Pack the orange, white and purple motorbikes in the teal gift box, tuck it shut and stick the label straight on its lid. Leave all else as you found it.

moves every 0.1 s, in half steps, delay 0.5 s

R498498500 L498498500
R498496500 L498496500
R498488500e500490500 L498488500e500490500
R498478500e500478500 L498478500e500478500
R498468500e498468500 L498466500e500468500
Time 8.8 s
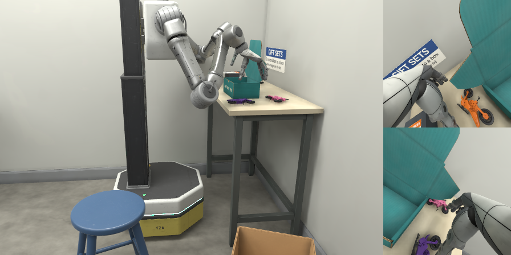C518 R576556630500600500599500510104t509490633i525612635m507613635r489613631e514569580 L579550731500600500401500490104t509510633i525388635m506387635r489387631e515541796

R498460500e502460500 L498458500e500462498
R498450500e506456503 L498450498e504456498
R498446500e510454503 L498448498e506454499
R498450500e508456503 L498450500e504454500
R498456500e504458500 L498454500e502458500
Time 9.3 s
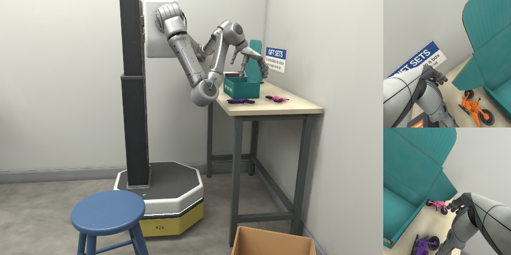C518 R576552630500600500599500510104t509490633i525612635m507613635r489613631e514565580 L579545731500600500401500490104t509510633i525388635m506387635r489387631e515536796

R498460500e498460500 L498460500e500460500
R498460500e498460500 L496460500e498460500
R498458500e500458500 L496458500e500458500
R498456500e502458500 L498456500e502458500
R498458500e500458500 L498458500e500460498
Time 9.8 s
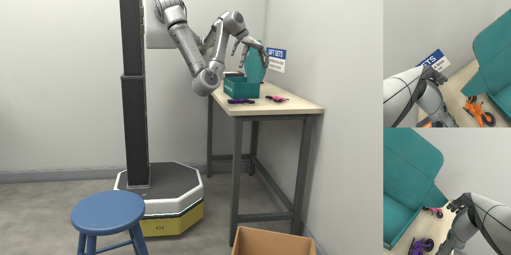C518 R576539630500600500599500510104t509490633i525612635m507613635r489613631e516553581 L579532731500600500401500490104t509510633i525388635m506387635r489387631e516524796

R498458500e500458500 L498458500e500460498
R496456500e502458500 L498456500e502458500
R496458500e500460500 L498458500e500460500
R498456500e502458500 L498456500e502458500
R498458500e502458500 L498458500e502458500
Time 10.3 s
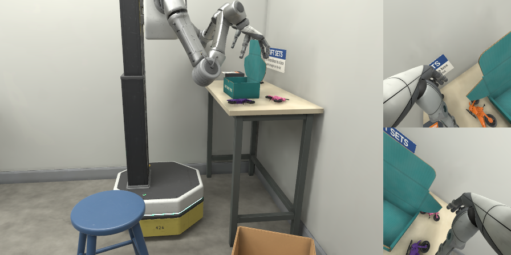C518 R576529630500600500599500510104t509490633i525612635m507613635r489613631e515544581 L579522731500600500401500490104t509510633i525388635m506387635r489387631e516515796

R498460498e500460500 L498460500e500460500
R498460498e500460500 L498460498e500462498
R498460500e500460500 L496458498e500460498
R498458500e500458500 L496458500e500458500
R498458500e500458500 L498458500e500460500
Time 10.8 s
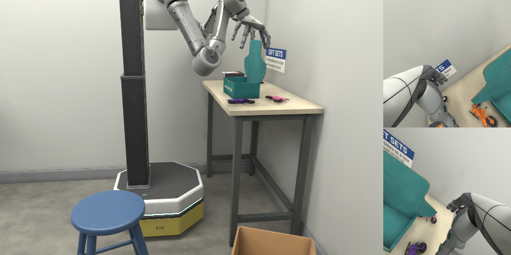C518 R576517631500600500599500510104t509490633i525612635m507613635r489613631e516532581 L579511731500600500401500490104t509510633i525388635m506387635r489387631e516504796

R498464500e496460498 L498464500e498462500
R498474500e490466497 L498472500e494468501
R496484500e494478497 L498482500e496480500
R496492500e500492500
hold
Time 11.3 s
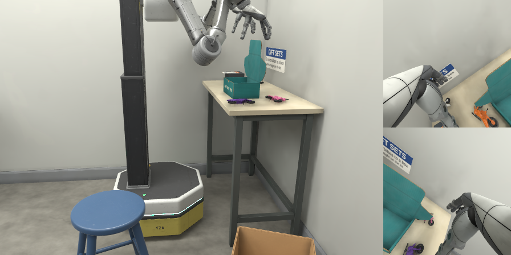C518 R576505630500600500599500510104t509490633i525612635m507613635r489613631e515519580 L579499730500600500401500490104t509510633i525388635m506387635r489387631e515490796

hold
hold
hold
B499498499
B495489495
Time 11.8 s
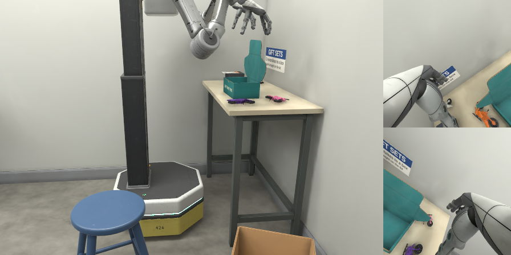C518 R576502630500600500599500510104t509490633i525612635m507613635r489613631e514514580 L579495731500600500401500490104t509510633i525388635m506387635r489387631e515486796

B489475488
B483463481
B479456478
B480456478
L496498500 B484465482
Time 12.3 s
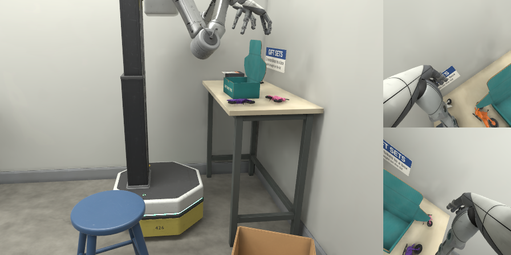C518 R576501629500600500600500510104t509490633i525612635m507613635r489613631e512514578 L579495729499600500400499490104t509510633i525388635m506387635r489387631e515486794

B490479489
hold
hold
hold
hold
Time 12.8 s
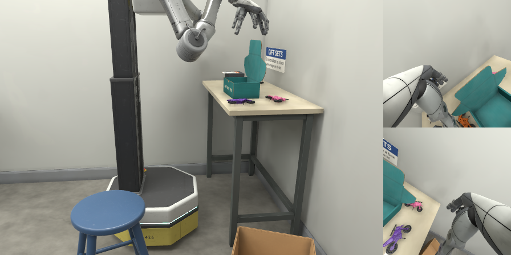C518 R563502594500600501600500502104t509490633i525612635m507613635r489613631e497514551 L574494693500600501400500498104t509510633i525388635m506387635r489387631e516486766

hold
hold
hold
hold
hold
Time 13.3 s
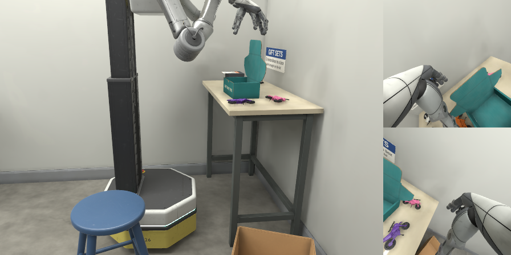C518 R563502596500600500600500502104t509490633i525612635m507613635r489613631e496514549 L575495695499600500400499498104t509510633i525388635m506387635r489387631e516486765

hold
hold
Li498500500m499514500r500505501
Li495500500m498542489r499529498
Li493500500m500559463r499563474
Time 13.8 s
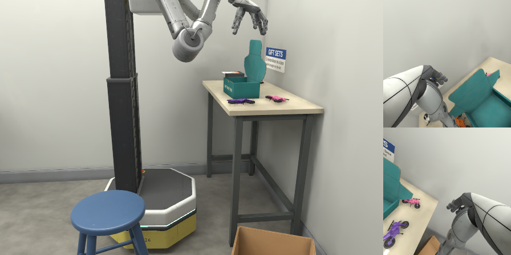C518 R562502594500600500600500501104t509490633i525612635m507613635r489613631e496514549 L574495693500600500400500498104t509510633i525388635m506387635r489387631e516486764

Li494500500m501546449r501560447
Lm502520460r505531448
Lr502507471
Lm500501495
Lr500501495
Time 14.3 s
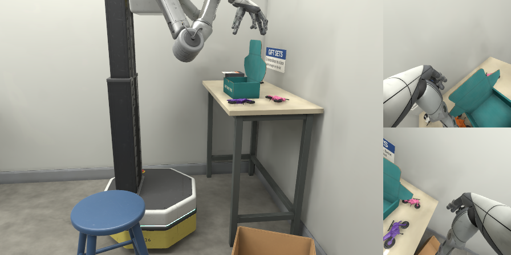C518 R562501594500600500600500502104t509490633i525612635m507613635r489613631e496514549 L574495693500600500400500498084t509510633i520387635m504433621r484424626e516486764

hold
Ri499500500m500495500r500499500
Ri496500500m499469495r499481501
Ri494500500m499443473r499449488
Ri493500499m500446455r500435456
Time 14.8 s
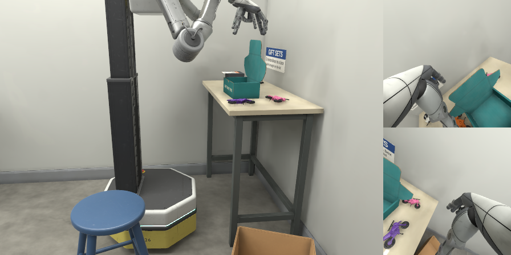C518 R562501594500600500600500502104t509490633i525612635m507613635r489613631e496514549 L574495694500600500400500498073t509510633i517388634m506453581r490457574e516486764

Rm501471454r501455447
Rm501491474r502484460
hold
Rm500499497r501499493
Rr500501495
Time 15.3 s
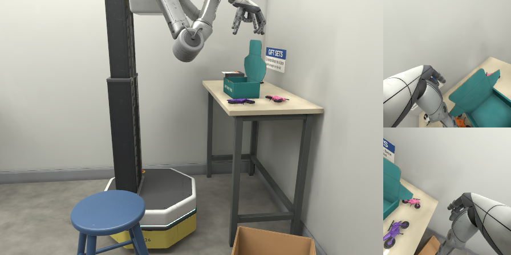C518 R562501594500600500600500501082t509490633i520611635m506564618r488573625e496514549 L574495694500600500400500498073t509510633i517388634m506453581r490457571e516486764

R498502502500498500500t501504501i500501500 L492504501500502500500t501496500i500507501
R495516507500486500500t501507501i500497500m500500499 L475524509504512496500t501493501i499510501
R494532515500474500500t502510501i500494500 L456544517507524495500t502490501i500511501
R492540519500468500500t502510500i500491500 L443556522509530495500t502490500i500510500
R492542521500466498500t502509500i500491500 L441562525509532493500t502490500i500510500
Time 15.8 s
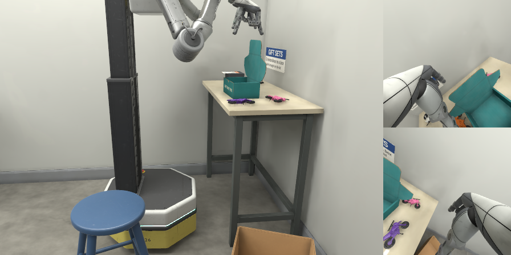C518 R562501594500600500600500502071t509490633i516608636m507547581r490542573e496514549 L574495694500600500400500498073t509510633i517388634m506453581r490457571e516486764

R493544521502466498500t502509500i500490500 L447566526509532493500t502490500i500511500
R493546521502464500500t502509500i500490500 L455568527509532495500t502490500i500511500
R494548519502464500500t502510500i500491500 L461568528509532495500t502490500i500505500
R496546520502464500500t500501500i500500499 L469570529509532493500t501497500i500503500
R494544519500464498500t500507499i500494499m500500498r500500499 L476570531509532493500t501498500
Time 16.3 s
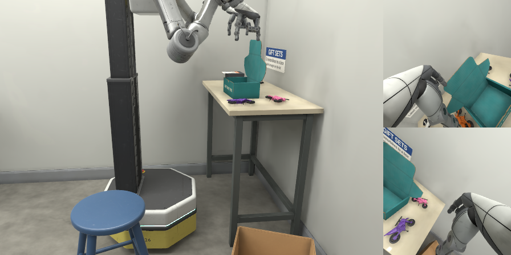C518 R562510598500600499597500524052t511504634i517598636m507547580r489544571e488515545 L563507698505600506402503520051t511496634i516405635m506453581r490457571e499488775

R493544521500464498500t500500499i500497500m500501500r499500500 L486570533509532495500t500498500
R493546521502464500500t501502500m500500501r500500501 L496572532509532495500e469472525
R496546520502466500500t500501500i500497500m500500501r500500501 L504574531509532493500t499500500i500503500m500500499e482476518
R496546520502466500500t500508500i500491499m500500498r500500498 L513574530509532493500t500494499i501509499m500500498r500499498
R494544519500464500500t500501500i500501500m501500500r500500499 L521574529507532493500t500501500i500501500m501500500r500499500
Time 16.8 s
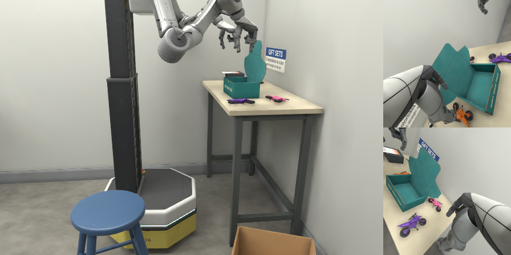C518 R560523604500600500583500555037t513514634i517588635m507547580r489544571e482514539 L554526707513598512413506549035t513485634i516415635m506453581r490457571e477485786

R494544519500464500500m500500501 L527574527507532493500t500500501i500497500m500500501r500500501
R493544521502466500500r500500501 L531574524509532495500t499502500
R494544519502466500500 L536572522509532495500
R494544519502464500500 L538570521509532493500
R494544519502464500500 L532560516507528493500
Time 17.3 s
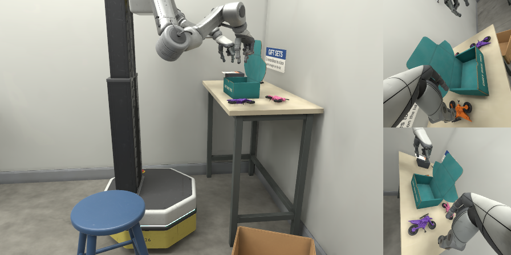C518 R559536610500600499560501580027t514520634i517580635m507547579r489544570e483511535 L557547715523596515433505574028t513481634i517420635m507453579r490456570e472480790

R494544519500466498500 L525544513506520497500
R493542521500466498500 L511522507504510498500
R493542521502464500500 L502504500
R493542521502464500500
R493544521500466500500
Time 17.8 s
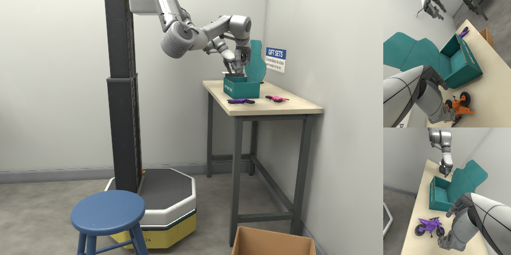C518 R558549616499600500530500595033t513517634i517585636m507547580r489544571e489508534 L567567721534593514458501591033t513483634i517416635m506453580r490457572e483479788

R494544519500466500500e535500528
R494542517500466500500e533500530
R494536517500470500500
R495528511500478500500
R497512506500488500500
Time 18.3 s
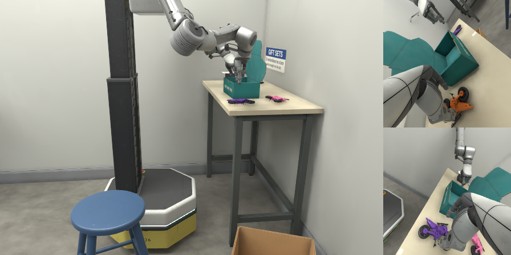C518 R557561622500600500497500600033t513517634i517585636m507547580r489544571e498507538 L569570722535593515462500592033t513483634i517416635m506453580r490457572e486479787

hold
hold
hold
hold
hold
